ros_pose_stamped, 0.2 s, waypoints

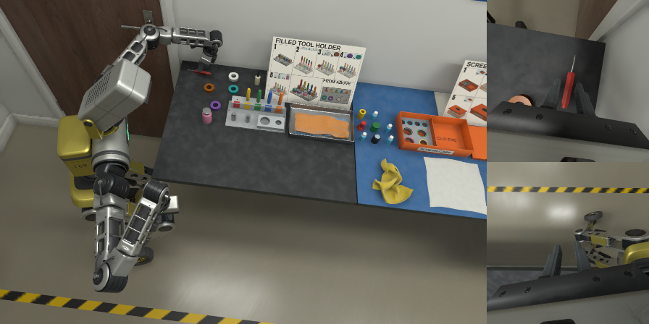R 208 -326 182, 0 0 -100, -100 7 0, 25. L 441 486 48, -35 14 -93, 38 93 -1, 28. Base. Camera 317 -815 1387, 15 48 -87, 98 -20 6
right_pose: {position: {x: 0.2084, y: -0.3257, z: 0.1821}, orientation: {x: -0.683, y: 0.730, z: 0.001, w: 0.000}}
right_gripper: {position: 0.0245}
left_pose: {position: {x: 0.4413, y: 0.4865, z: 0.0482}, orientation: {x: -0.190, y: -0.963, z: -0.033, w: 0.189}}
left_gripper: {position: 0.0276}
base: {forward: 0.0000, left: 0.0000, turn_left: 0.000}

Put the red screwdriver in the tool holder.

right_pose: {position: {x: 0.2083, y: -0.3257, z: 0.1821}, orientation: {x: -0.683, y: 0.731, z: 0.001, w: 0.000}}
left_pose: {position: {x: 0.4424, y: 0.4906, z: 0.0365}, orientation: {x: -0.191, y: -0.963, z: -0.035, w: 0.187}}
base: {forward: -0.0001, left: 0.0000, turn_left: 0.000}
